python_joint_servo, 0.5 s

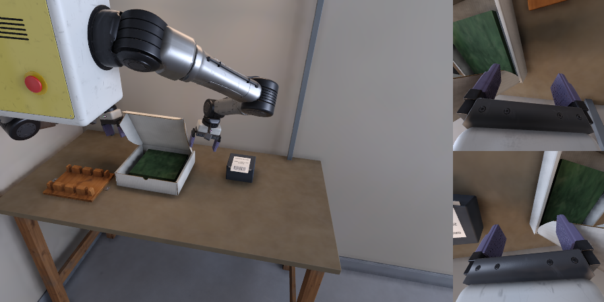R joints 49 48 -84 86 79 -59 16, 465 -272 158, -9 25 -96, -33 91 27, 93. L joints 21 14 -31 85 38 -94 8, 472 121 159, -10 -24 -96, 37 89 -26, 92. Torso joints 575. Base. Camera -574 -512 792, 84 11 -53, 16 -99 5
right.servo_j([0.860, 0.837, -1.465, 1.506, 1.387, -1.035, 0.272])
right.gripper.move(0.093)
left.servo_j([0.364, 0.248, -0.545, 1.484, 0.658, -1.642, 0.135])
left.gripper.move(0.092)
torso.move(0.575)
base.move(0.000, 0.000, 0.000)

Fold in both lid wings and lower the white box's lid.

right.servo_j([0.750, 0.866, -1.466, 1.611, 1.269, -0.885, 0.629])
right.gripper.move(0.094)
left.servo_j([0.201, 0.213, -0.493, 1.577, 0.573, -1.542, 0.364])
left.gripper.move(0.094)
